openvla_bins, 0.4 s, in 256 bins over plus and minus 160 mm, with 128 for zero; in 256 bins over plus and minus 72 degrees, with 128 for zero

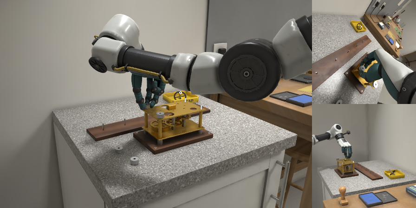R -28 -1 778, -1 95 32, 63 -24 73, 12, tips 15 33 123, 24 60 125, 6 60 124, -10 43 56, -22 41 51. Base. Camera 1227, 0 -95 -32

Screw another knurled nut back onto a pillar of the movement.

128 128 128 128 114 123 39 127 119 131 129 135 130 128 133 130 128 128 128 128 128 128 128 128 128
